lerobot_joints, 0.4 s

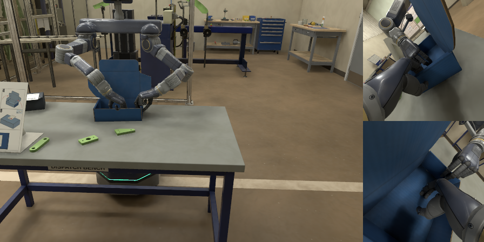R joints 3 84 -105 49 127 -64 -70, 506 62 20, -4 -11 -99, -28 96 -9, 32, tips 15 24 125, 24 72 126, 6 70 125, -10 40 66, -21 39 59. L joints 56 59 -74 70 109 -78 -81, 505 200 46, 7 -30 -95, -10 95 -31, 6, tips 15 -38 122, 23 -59 124, 6 -59 123, -10 -44 56, -22 -42 51. Torso joints 500. Base. Camera 1939 432 601, -92 -1 -40, -2 100 2
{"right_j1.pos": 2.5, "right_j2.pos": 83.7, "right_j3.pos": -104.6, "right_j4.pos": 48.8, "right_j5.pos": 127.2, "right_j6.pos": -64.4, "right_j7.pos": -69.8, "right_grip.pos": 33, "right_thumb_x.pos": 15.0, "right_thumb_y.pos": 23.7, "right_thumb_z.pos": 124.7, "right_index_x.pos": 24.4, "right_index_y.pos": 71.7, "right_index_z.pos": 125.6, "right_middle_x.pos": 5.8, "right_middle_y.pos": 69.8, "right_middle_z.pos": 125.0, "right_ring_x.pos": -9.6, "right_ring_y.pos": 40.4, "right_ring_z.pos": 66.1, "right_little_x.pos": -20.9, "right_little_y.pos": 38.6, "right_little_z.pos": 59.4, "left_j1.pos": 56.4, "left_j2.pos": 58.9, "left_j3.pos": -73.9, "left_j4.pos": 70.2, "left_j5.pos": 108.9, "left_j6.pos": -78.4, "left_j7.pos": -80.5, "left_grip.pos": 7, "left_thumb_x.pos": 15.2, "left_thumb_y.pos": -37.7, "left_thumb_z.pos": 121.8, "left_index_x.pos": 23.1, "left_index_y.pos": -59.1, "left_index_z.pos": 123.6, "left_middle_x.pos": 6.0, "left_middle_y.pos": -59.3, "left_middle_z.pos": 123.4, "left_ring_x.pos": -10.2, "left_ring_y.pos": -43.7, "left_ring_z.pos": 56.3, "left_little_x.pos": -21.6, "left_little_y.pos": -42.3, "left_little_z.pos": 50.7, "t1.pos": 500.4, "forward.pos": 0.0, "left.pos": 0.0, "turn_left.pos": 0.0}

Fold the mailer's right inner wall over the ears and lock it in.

{"right_j1.pos": 1.1, "right_j2.pos": 82.6, "right_j3.pos": -105.6, "right_j4.pos": 46.5, "right_j5.pos": 126.7, "right_j6.pos": -65.4, "right_j7.pos": -70.2, "right_grip.pos": 44, "right_thumb_x.pos": 15.0, "right_thumb_y.pos": 23.3, "right_thumb_z.pos": 123.9, "right_index_x.pos": 24.5, "right_index_y.pos": 75.2, "right_index_z.pos": 126.5, "right_middle_x.pos": 7.4, "right_middle_y.pos": 86.2, "right_middle_z.pos": 130.5, "right_ring_x.pos": -9.7, "right_ring_y.pos": 40.6, "right_ring_z.pos": 66.6, "right_little_x.pos": -20.6, "right_little_y.pos": 38.6, "right_little_z.pos": 59.4, "left_j1.pos": 54.1, "left_j2.pos": 60.7, "left_j3.pos": -76.8, "left_j4.pos": 70.4, "left_j5.pos": 104.1, "left_j6.pos": -77.2, "left_j7.pos": -75.9, "left_grip.pos": 0, "left_thumb_x.pos": 16.1, "left_thumb_y.pos": -42.6, "left_thumb_z.pos": 121.0, "left_index_x.pos": 22.8, "left_index_y.pos": -57.4, "left_index_z.pos": 123.0, "left_middle_x.pos": 5.9, "left_middle_y.pos": -57.6, "left_middle_z.pos": 122.7, "left_ring_x.pos": -10.2, "left_ring_y.pos": -43.0, "left_ring_z.pos": 55.4, "left_little_x.pos": -21.2, "left_little_y.pos": -42.3, "left_little_z.pos": 50.6, "t1.pos": 498.1, "forward.pos": 0.0, "left.pos": -0.2, "turn_left.pos": 0.0}
